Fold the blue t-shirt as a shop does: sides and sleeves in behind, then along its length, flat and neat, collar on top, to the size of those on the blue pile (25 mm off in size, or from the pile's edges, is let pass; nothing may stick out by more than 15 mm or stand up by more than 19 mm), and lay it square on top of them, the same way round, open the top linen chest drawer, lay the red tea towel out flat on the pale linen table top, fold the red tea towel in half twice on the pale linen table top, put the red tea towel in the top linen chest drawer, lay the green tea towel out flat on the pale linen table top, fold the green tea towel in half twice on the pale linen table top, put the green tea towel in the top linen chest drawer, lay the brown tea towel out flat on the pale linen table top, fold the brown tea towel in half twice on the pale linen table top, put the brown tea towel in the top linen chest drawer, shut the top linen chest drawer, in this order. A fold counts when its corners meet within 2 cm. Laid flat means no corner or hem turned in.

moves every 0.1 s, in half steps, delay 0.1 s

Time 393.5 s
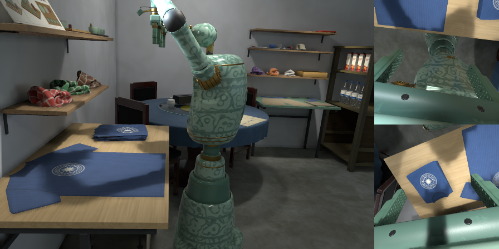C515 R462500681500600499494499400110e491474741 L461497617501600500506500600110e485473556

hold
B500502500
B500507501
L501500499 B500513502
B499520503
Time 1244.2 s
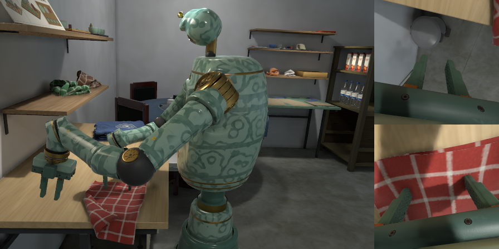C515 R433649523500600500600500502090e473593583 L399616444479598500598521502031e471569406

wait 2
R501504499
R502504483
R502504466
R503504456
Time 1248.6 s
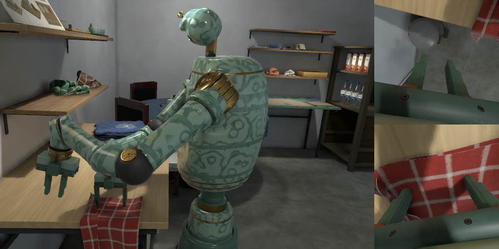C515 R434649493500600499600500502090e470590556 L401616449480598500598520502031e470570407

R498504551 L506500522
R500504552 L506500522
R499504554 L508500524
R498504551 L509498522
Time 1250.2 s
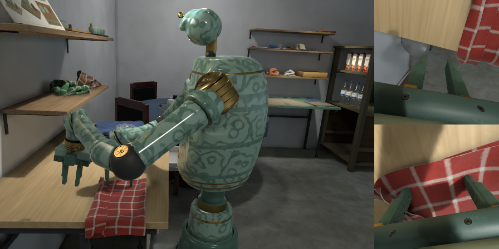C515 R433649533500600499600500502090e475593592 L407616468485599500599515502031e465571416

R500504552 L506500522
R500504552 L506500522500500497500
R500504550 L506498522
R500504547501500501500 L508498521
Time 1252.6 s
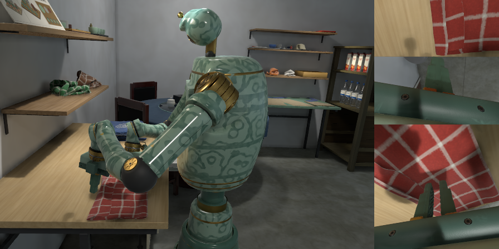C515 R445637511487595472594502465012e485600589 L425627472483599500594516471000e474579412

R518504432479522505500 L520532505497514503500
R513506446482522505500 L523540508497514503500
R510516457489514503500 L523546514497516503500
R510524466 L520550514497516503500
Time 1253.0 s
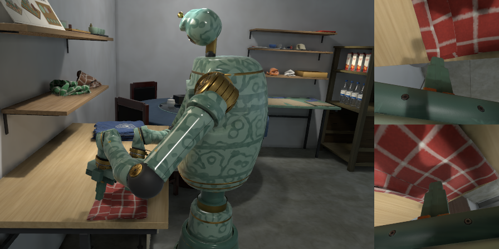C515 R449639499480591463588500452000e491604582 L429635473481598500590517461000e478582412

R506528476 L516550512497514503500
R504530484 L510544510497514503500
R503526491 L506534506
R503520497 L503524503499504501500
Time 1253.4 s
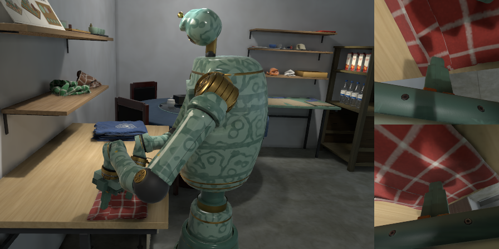C515 R450646495480591463588500452000e492604579 L432644475480598500586518452000e480586414

R501516501 L501518501
R501514501 L500514500
R500508500
hold
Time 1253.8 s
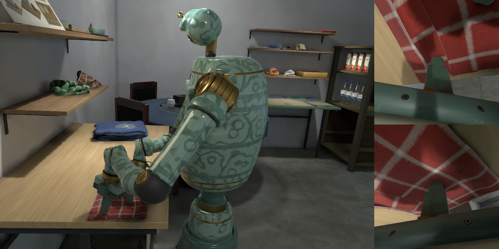C515 R450648495480591463588500452000e493604580 L432647476479598500586518451000e481587415

hold
R500504500 L500502500
L499502499500498500500
L493502499501496501500
L483502498503492503500
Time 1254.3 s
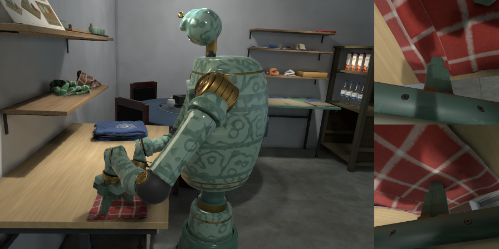C515 R450648495480591463588500452000e493604580 L431648475479598500586518453000e481587415

L477502498503490503500
L474500498503490503500
L474500498502490504500
L477502498502490504500
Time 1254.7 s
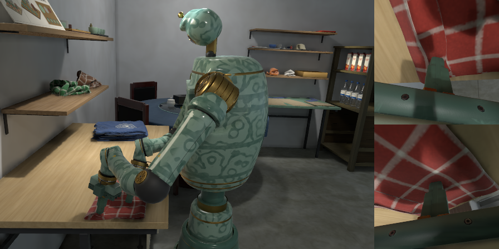C515 R450648495480591463588500452000e493604580 L427648475477597500589521459000e480587416

L477502498503490503500
L476502496503490503500
L474502498502490504500
L474502498502490504500
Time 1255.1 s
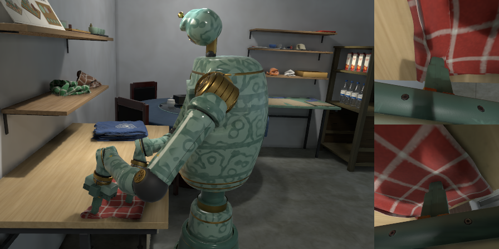C515 R450648495480591463588500452000e493604580 L422648475475597500591523466000e479587418

L477502498503490503500
L477502498503490503500
L476502496502490504500
L477502498502490504500
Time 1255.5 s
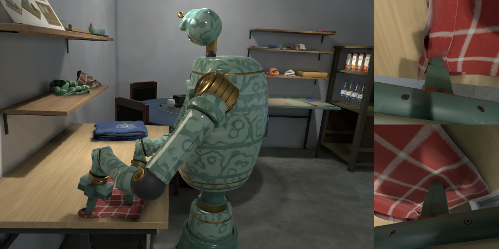C515 R450648495480591463588500452000e493604580 L417648474473596500593526473000e477587419

L486502498
L493502499
hold
hold
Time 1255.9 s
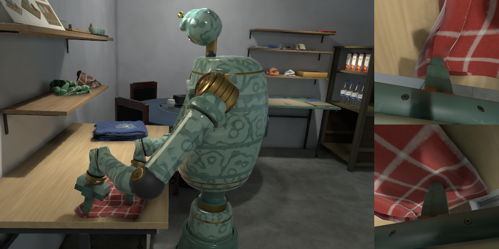C515 R450648495480591463588500452000e493604580 L415648474472596500593527476000e477587420

hold
L490502499501496501500
L483502498501494501500
L477502498502492504500
L477502498502492504500
L477500498502492504500
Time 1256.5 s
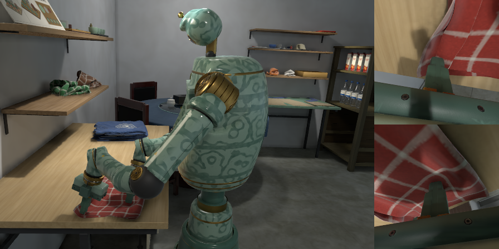C515 R450648495480591463588500452000e493604580 L412648474471596500594529481000e476587422

L477500498502492504500
L479500499503492503500
L480498501503492503500
L479498499502494504500
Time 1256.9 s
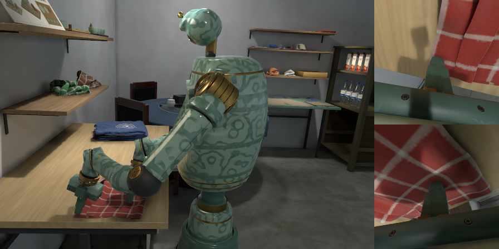C515 R450648495480591463588500452000e493604580 L407648474469595499594531487000e474586423

L479498499502494504500
L480498498503492503500
L482498499503492503500
L489488500503492500500
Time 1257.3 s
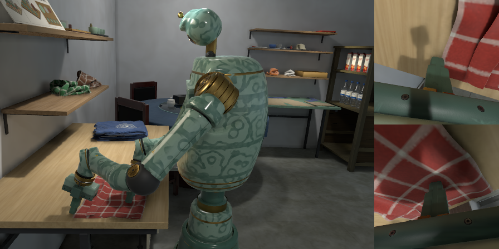C515 R450648495480591463588500452000e493604580 L403648473467594499594533492000e473586425

R501502501 L494474500503494497500
R501488501 L497468500503494497500
R502470504 L500466500501494496510
R500454506 L513462504501496493508
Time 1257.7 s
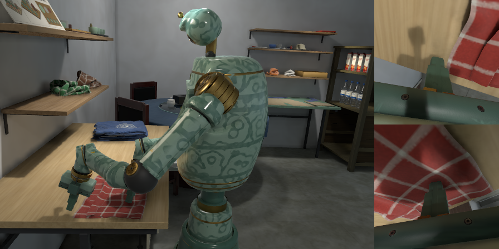C515 R450647495480591463588500452000e493604580 L402643473468595500595532497000e471585425

R500448508500500500510 L526456508501498490512
R500452511506492500509 L533454509501498487500
R498462517511486497510 L534454508500498486506
R494466524515482495500 L534454508500498486500
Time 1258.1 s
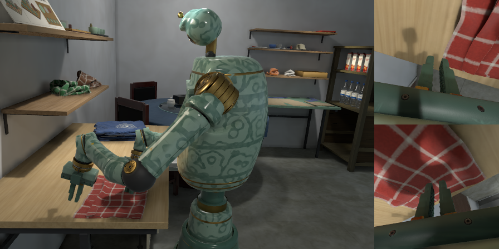C515 R450637497481592465589501455009e490603580 L407633475475597500597525499018e470583423

R491468530515482495507 L534452508500498486506
R487470537515482495500 L534452508501498487500
R484470543517482497507 L533452509501498487506
R479472549517482497500 L533454509500498486500
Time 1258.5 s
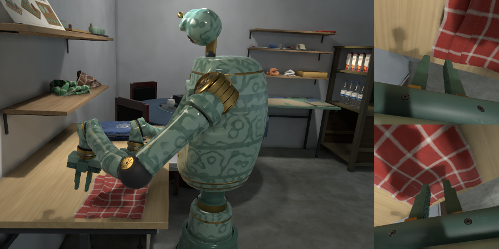C515 R447630504488595473594502467030e482600581 L414623476484599500599516501030e468579422

R475474556515484495508 L531456508500498486500
R471474563515484495500 L521472507e490488499
R466476570515482495507
R464478573514482497500e470468540
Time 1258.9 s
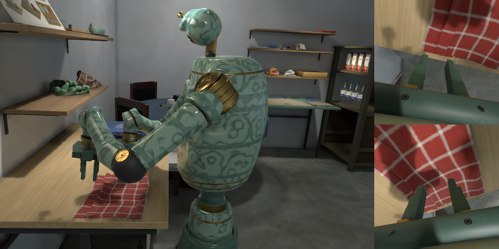C515 R441624516493598482598503479045e474593588 L419616478491600500600509502030e465576421

R461480579514482497508e474468542
R458482585515482495500e474464545 L501500499
R456486587517484497507e478464543
R451488592516484498500e486466541
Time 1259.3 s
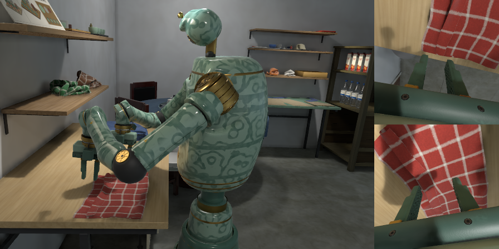C515 R433620533498600492600502493060e469586598 L419616478491600500600509502030e465576421

R453490590514484497500e491470538
R470494560508490497500
R489498520504496498500
hold
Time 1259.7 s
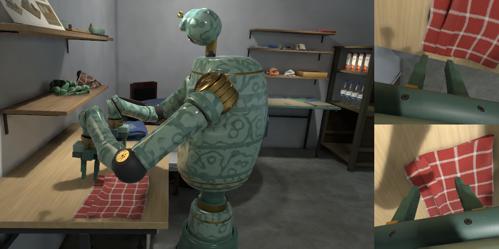C515 R425619548500600499600500502060e468582603 L419616478491600500600509502030e465576421

hold
hold
hold
R499514510490500502490
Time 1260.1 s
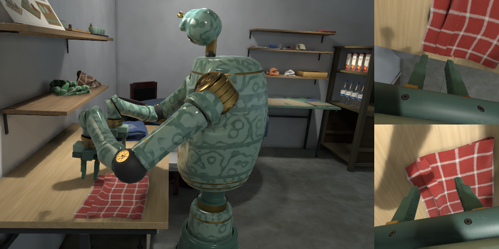C515 R425619548500600500600500502060e468582603 L419616478491600500600509502030e465576421

R496530518480500501480
R494536524476500499500
R492536526477500501490
R494536524477500501500
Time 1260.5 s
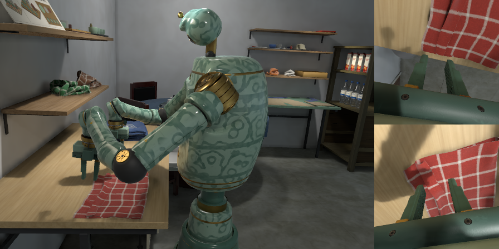C515 R424625552501599487600499502030e477589605 L419616478491600500600509502030e465576421

R494536524476500502490e545528504
R494534524476502502500
R494534524477502501490
R494534524477500501500
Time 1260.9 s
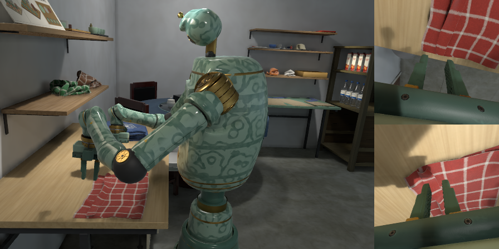C515 R422632557501595469600500502010e486593606 L419616478491600500600509502030e465576421

R494534524477500501490
R494534524477500501500
R493530521479500502500
R498520514487500502500
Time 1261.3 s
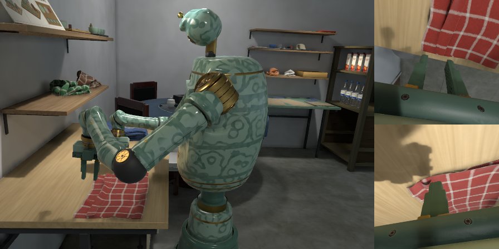C515 R421640562501589454600500502000e490595607 L419616478491600500600509502030e465576421

hold
hold
hold
hold
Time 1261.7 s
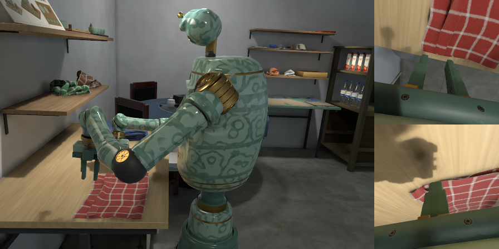C515 R421642563501587450600500502000e491596607 L419616478491600500600509502030e465576421

R504500496 L511508541503500497496
R505500491503500500500 L522518581506500497491
R507500490 L525522598507500498500
R505500491504500498500 L525524596507500498496
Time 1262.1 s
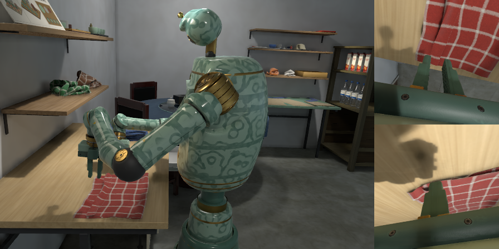C515 R421642562501587452600500502000e491596606 L422619491493600503600507502021e463578430

R507502490506500500500 L523524586507500496500e502524565
R505500489 L523526583508500497495
R505502489503500500500 L523528577508502497500
R505502489504500498500 L520528572508502497497
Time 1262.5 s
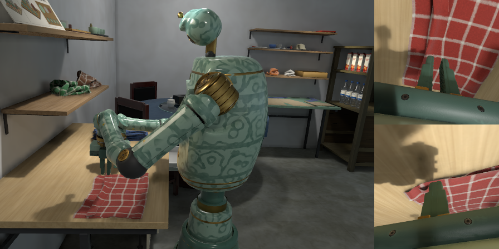C515 R423642560501589454600500502000e491596606 L427625509496600508600504502012e464583443

R504502487506500500500 L517530563508500497500
R504502487504500501500 L516530556508500497500
R504502487503500500500 L515530551508500497500
R504504487503500500500e502508486 L514530543507500498492
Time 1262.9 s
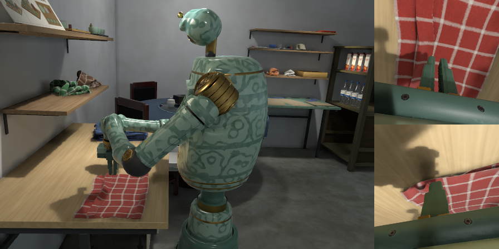C515 R423643557501590457600500502000e491597604 L430632522499599514600501502008e466586452

R502506486 L511532535507500498500
R504508484 L511534529
R504508484 L508534524503500500500
R502508486 L506536520
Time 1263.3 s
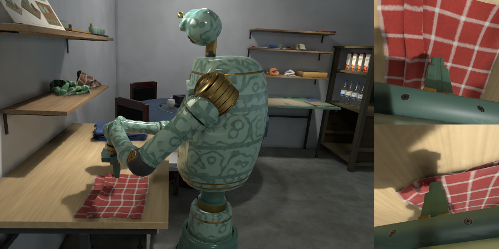C515 R424645554501591458600500502000e491598601 L432639528500599517600500502000e468588457

R501508490 L506536514
R500508492 L504532510
R500506494 L502526504
R500506497 L501520501
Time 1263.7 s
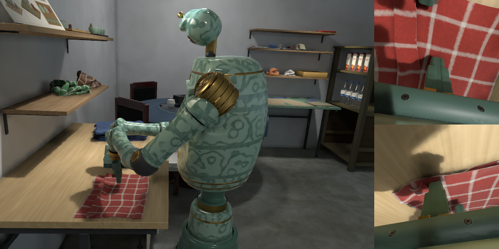C515 R424646552501591458600500502000e491599600 L433646531500599517600500502000e470589460

R500504500 L500516500
R499504501 L500512500
L500508500
L501504499
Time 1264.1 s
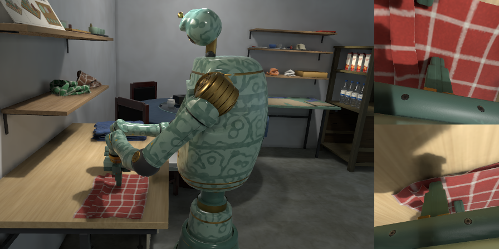C515 R424647552501591458600500502000e491599600 L433648531500599517600500502000e471590461

hold
hold
R493500499
R486498498
R483498498
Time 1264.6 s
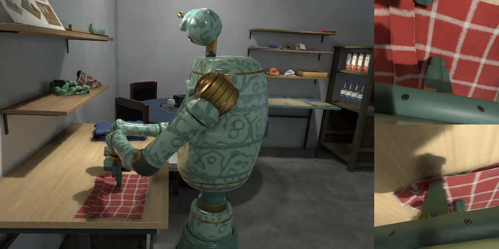C515 R422647552501591458600500502000e490599599 L433648531499599517600500502000e471590460

R484500499
R483500500
R483500500
R483498498
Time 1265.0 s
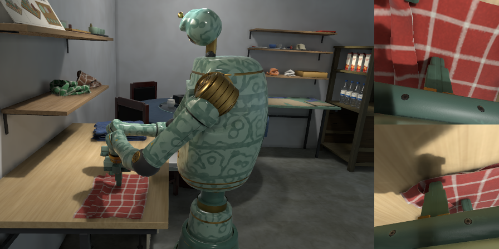C515 R419647552501591458600500502000e487598598 L433648531499599517600500502000e471590460

R483498498
R483498498
R484500499
R483500500
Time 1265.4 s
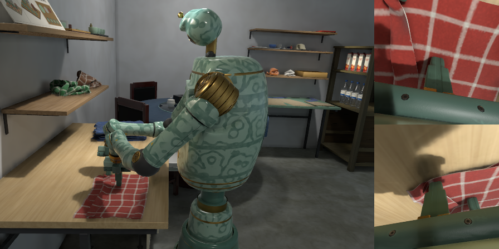C515 R415647551501591458600500502000e483597596 L433648531499599517600500502000e471590460

R484500499
R483500498
R483500498
R483502498
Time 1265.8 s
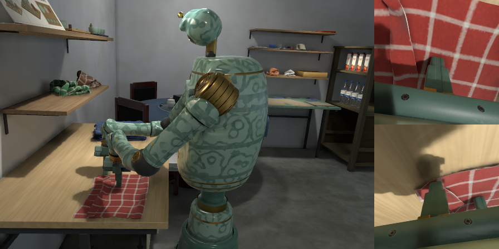C515 R411647551501591458600500502000e480596594 L433648531499599517600500502000e471590460

R484500499
R484500499
R486500498
hold
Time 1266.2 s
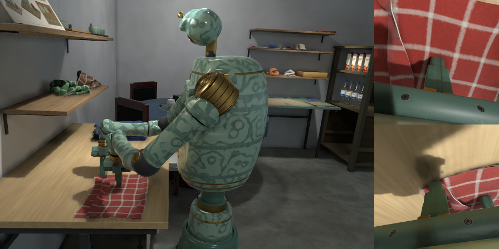C515 R408648551501591458600500502000e477594592 L433648531499599517600500502000e471590460

R496500499
hold
hold
hold
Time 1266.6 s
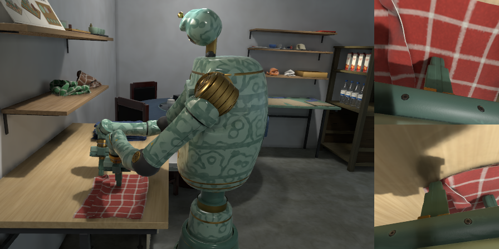C515 R408648550501591458600500502000e477594592 L433648531499599517600500502000e471590460

hold
hold
hold
R501476501 L501478499
R503454500 L501456496
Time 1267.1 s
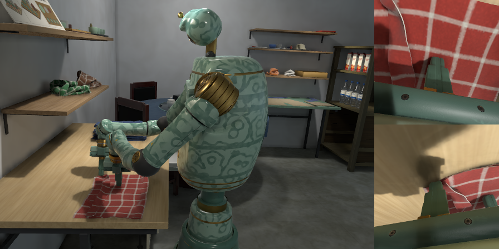C515 R408646551501591458600500502000e477594593 L433647531500599517600500502000e470590460

R501452499 L500450494
R504466498 L500458492500500500510
R514482497504500498500e507504501 L498474487496500502500
R528492494508500500500 L497486480493500502511
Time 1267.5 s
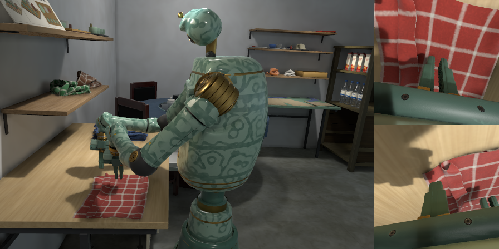C515 R409639550501591459600500502000e477593595 L432638529499599516600501502010e469588458

R548498487511500500500 L494492472492500503500
R565500481511500500500 L491492466490500504510
R574500477511500500500 L488492461489500503500
R577500474511500500500 L482494452489500503510
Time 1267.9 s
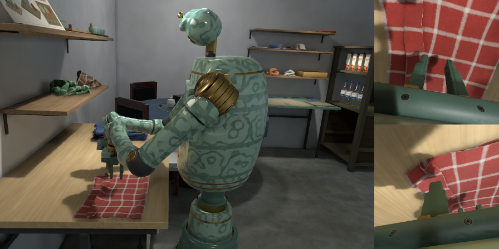C515 R421638547500594467600501502000e485597598 L431637522496600509600503502030e467587454

R569502471511500500500 L479496447492500503500
R557502472510498498500e522512494 L479498441492500503510
R543506472507498498500e517512485 L477498434490500504500
R529510472 L476498436490500504500
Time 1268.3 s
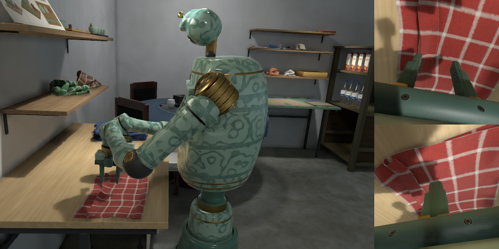C515 R433639541500597474600501502000e490600597 L426636510494600503600506502049e466586447

R521516473 L485498458
R515520473
R509514481
R504504493 L500500500
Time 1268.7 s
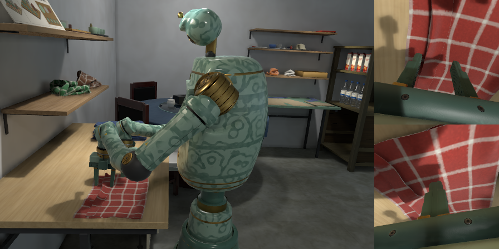C515 R436642536500597474600500502000e492601594 L424636504493600500600507502049e466585443

hold
hold
R500506497 L496510510499498501504
R500510494 L489522520499500504507
R500512494 L488526522
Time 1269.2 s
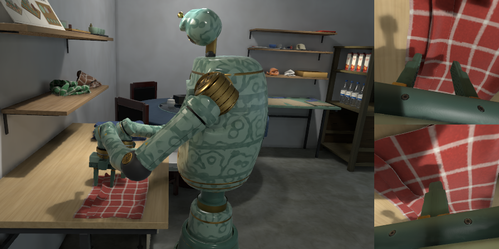C515 R436643536500597474600500502000e492602593 L423638505492600500600508502057e466586446

R501512496 L489524517500500506503
R501514499 L492522512
R501512499 L493522507500500506500
R501512499 L496520504
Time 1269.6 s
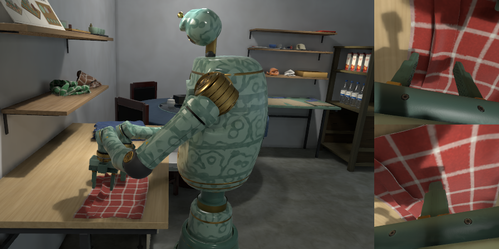C515 R436646535500597474600500503000e493602593 L421643509489599499599511502059e467586449

R500512500 L500518503
R500512500 L501516501
R500510500 L500514500
L499508499
